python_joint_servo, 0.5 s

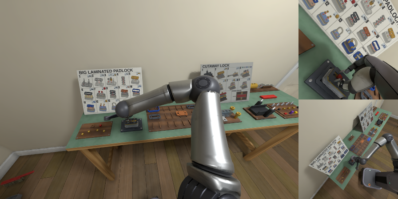R joints 130 41 45 115 -108 -67 103, 516 -149 71, 0 0 -100, 88 -47 0, 12, tips 12 21 105, 12 56 105, 5 37 58, -8 35 52. Torso joints 710. Base. Head -32 40. Camera 123 -47 543, 65 -41 -64, -53 -85 0
arm.servo_j([2.269, 0.707, 0.787, 2.002, -1.893, -1.175, 1.791])
arm.gripper.move(0.012)
arm.move_thumb(0.012, 0.021, 0.105)
arm.move_index(0.012, 0.056, 0.105)
arm.move_middle(0.005, 0.037, 0.058)
arm.move_ring(-0.008, 0.035, 0.052)
torso.move(0.710)
base.move(0.000, 0.000, 0.000)
head.move(-0.559, 0.697)

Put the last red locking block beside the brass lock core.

arm.servo_j([2.105, 0.365, 0.919, 1.649, -1.766, -1.192, 1.792])
arm.gripper.move(0.000)
arm.move_thumb(0.013, 0.027, 0.103)
arm.move_index(0.013, 0.051, 0.104)
arm.move_middle(0.005, 0.037, 0.060)
arm.move_ring(-0.008, 0.034, 0.054)
head.move(-0.556, 0.697)
